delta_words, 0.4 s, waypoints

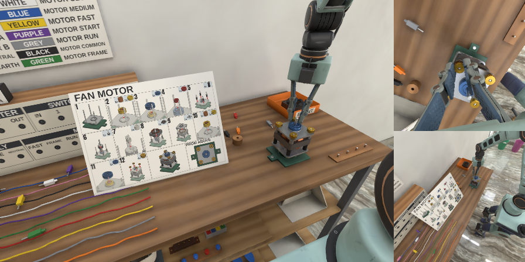R 300 359 557, 0 100 0, 86 0 -52, 18. Base. Camera 489, -3 59 81, 100 6 0

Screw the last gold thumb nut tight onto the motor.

R right 0 cw 56 close 8 B500500500
